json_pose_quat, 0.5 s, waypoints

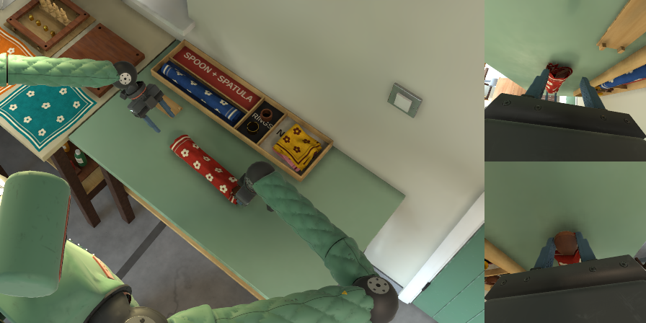R 657 -50 36, -1 26 -97, -100 -3 1, 40. L 681 317 71, 8 -65 -76, 99 0 11, 60. Base. Camera 16 -562 1809, 36 30 -88, 64 -77 0
{"right": {"position": [0.657, -0.050, 0.036], "rotation": [0.090, -0.711, 0.691, 0.097], "gripper": 0.040}, "left": {"position": [0.681, 0.317, 0.071], "rotation": [0.279, 0.678, 0.649, -0.207], "gripper": 0.060}, "base": [0.000, 0.000, 0.000]}

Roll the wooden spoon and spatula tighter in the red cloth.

{"right": {"position": [0.661, -0.050, 0.036], "rotation": [0.032, -0.700, 0.696, 0.155], "gripper": 0.030}, "left": {"position": [0.679, 0.315, 0.070], "rotation": [0.272, 0.676, 0.652, -0.212], "gripper": 0.063}}
